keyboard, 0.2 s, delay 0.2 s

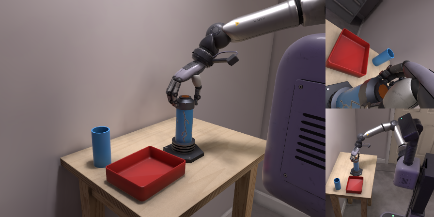R 66 220 730, 1 100 0, -95 1 -32, 45, tips 14 10 105, 17 67 105, 2 69 105, -11 64 102. Base. Camera 380, 0 31 95, 100 -1 0

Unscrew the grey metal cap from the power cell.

> d1 f1 w2 q25 x15 thumb -2 1 0
